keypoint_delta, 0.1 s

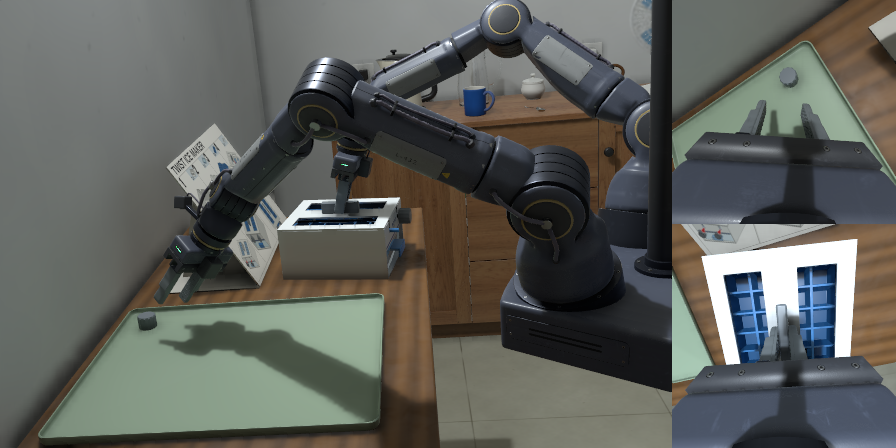R -38 487 1601, -27 96 6, 23 0 97, 13. L -345 538 1320, -62 78 8, 54 34 77, 50. Base. Camera 612, -3 31 95, 100 10 0

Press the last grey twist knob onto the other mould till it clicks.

R498500500508501512502501487 L463500510496492518519519498 B500500500
